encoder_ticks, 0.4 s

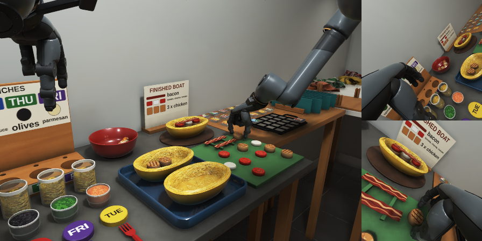R joints 45 66 -103 90 -6 -34 124, 519 -330 37, 2 0 -100, 98 -22 2, 28, tips 16 16 124, 26 77 125, 6 44 75, -13 40 67. L joints 68 112 -109 123 -3 4 85, 481 336 299, 16 -8 -98, -86 47 -17, 75, tips 17 -1 124, 28 -93 125, 6 -92 125, -13 -40 66. Torso joints 881. Base. Camera 16 506 392, 66 -68 -31, -72 -70 1
2558,2804,871,3071,1981,1656,3455,28,16,16,124,26,77,125,6,44,75,-13,40,67,2822,3319,806,3443,2008,2093,3015,75,17,-1,124,28,-93,125,6,-92,125,-13,-40,66,881,0,0,2048

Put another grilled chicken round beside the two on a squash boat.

2554,2799,874,3064,1977,1658,3458,22,17,21,124,26,72,125,6,43,74,-13,40,67,2822,3319,806,3443,2008,2093,3015,75,17,-1,124,28,-93,125,6,-92,125,-13,-40,67,881,0,0,2048
